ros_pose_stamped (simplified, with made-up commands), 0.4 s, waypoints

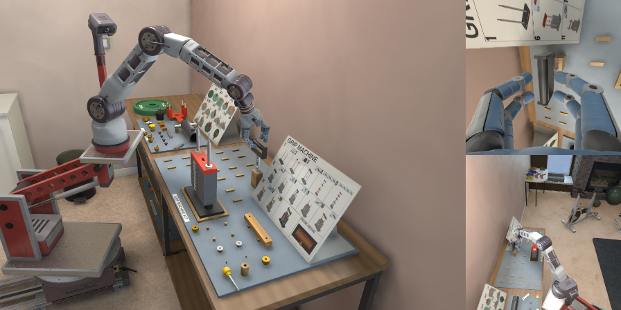R 959 -196 239, 34 15 -93, -85 -36 -38, 34, tips 18 -25 146, 18 25 146, -18 25 146, -18 -25 147. Base. Camera 830 -1467 798, 2 90 -44, 100 0 4
pose: {position: {x: 0.9595, y: -0.1964, z: 0.2394}, orientation: {x: -0.818, y: 0.543, z: -0.103, w: 0.161}}
gripper: {position: 0.0336}
thumb: {thumb_x: 0.0183, thumb_y: -0.0246, thumb_z: 0.1465}
index: {index_x: 0.0184, index_y: 0.0250, index_z: 0.1465}
middle: {middle_x: -0.0184, middle_y: 0.0249, middle_z: 0.1462}
ring: {ring_x: -0.0184, ring_y: -0.0247, ring_z: 0.1465}
base: {forward: 0.0000, left: 0.0000, turn_left: 0.000}

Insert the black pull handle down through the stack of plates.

pose: {position: {x: 0.9668, y: -0.1932, z: 0.2186}, orientation: {x: -0.818, y: 0.543, z: -0.103, w: 0.161}}
gripper: {position: 0.0338}
thumb: {thumb_x: 0.0185, thumb_y: -0.0240, thumb_z: 0.1466}
index: {index_x: 0.0184, index_y: 0.0248, index_z: 0.1465}
middle: {middle_x: -0.0184, middle_y: 0.0253, middle_z: 0.1459}
ring: {ring_x: -0.0184, ring_y: -0.0248, ring_z: 0.1469}
base: {forward: -0.0001, left: 0.0001, turn_left: 0.000}
